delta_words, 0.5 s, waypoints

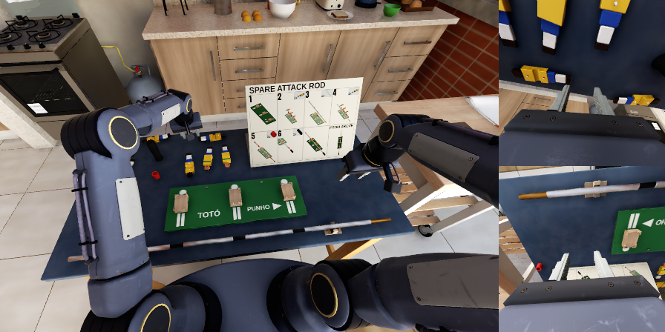R 300 497 338, -3 98 20, -99 0 -13, 46. L -247 600 616, -10 94 32, -96 0 -28, 46. Base. Camera 637, 0 80 60, 100 0 0

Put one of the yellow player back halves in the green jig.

L right 53 up 1 away 12 tipnear 6 cw 53 tipleft 1 B500500500
